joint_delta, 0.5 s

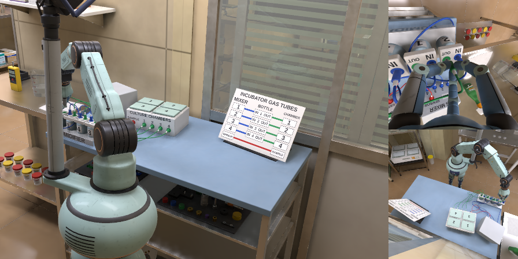R joints -55 49 66 -5 36 4, 423 613 150, 24 36 -90, 54 72 44, 8, tips 0 -14 145, 9 4 145, -10 5 146. Torso joints 314. Base. Camera -1013 -704 897, 84 35 -42, 41 -91 5

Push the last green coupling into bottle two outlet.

R509509481508508485501t500517490i477488483m525486482
